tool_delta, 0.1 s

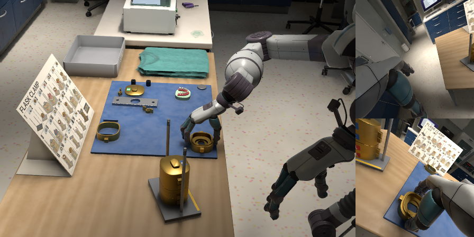R 129 982 1378, 0 100 0, -100 0 2, 80, tips 22 8 153, 34 108 154, 9 108 154. L 302 697 757, -1 100 0, 91 1 41, 119, tips 22 14 152, 30 -130 154, 6 -130 154. Base. Camera 1019, 2 54 84, 100 -4 0

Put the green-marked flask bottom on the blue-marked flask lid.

R501500490500500500485t501524499i499487500m499488499 L500500500 B500500500
